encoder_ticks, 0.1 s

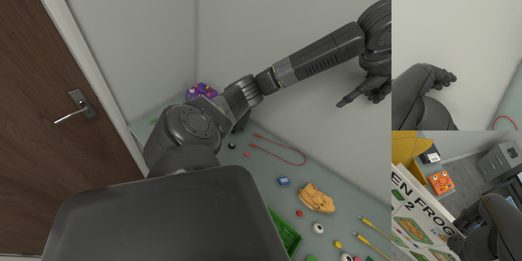R joints 161 67 -114 98 -79 115 -125, 320 -406 571, -20 11 -97, 84 -49 -23, 0, tips 15 41 123, 21 54 125, 4 52 124, -13 51 122, -27 51 108. L joints 60 45 -23 95 50 -100 20, 540 343 364, 0 0 -100, -100 0 0, 96, tips 15 12 123, 21 -106 124, 4 -106 125, -13 -107 122, -28 -104 102. Torso joints 379. Base. Head 79 50. Camera 7 75 667, 12 63 -77, 98 -19 0
3881,2813,750,3166,1144,3361,622,0,15,41,123,21,54,125,4,52,124,-13,51,122,-27,51,108,2736,2556,1783,3127,2611,915,2278,96,15,12,123,21,-106,124,4,-106,125,-13,-107,122,-28,-104,102,379,0,0,2048,2949,2617

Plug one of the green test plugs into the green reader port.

3881,2811,751,3165,1145,3362,622,0,16,68,109,19,34,115,5,43,119,-12,49,121,-28,51,109,2735,2557,1783,3127,2612,915,2278,96,15,12,123,21,-106,124,4,-106,125,-13,-107,122,-28,-104,102,379,5,-3,2110,2947,2618
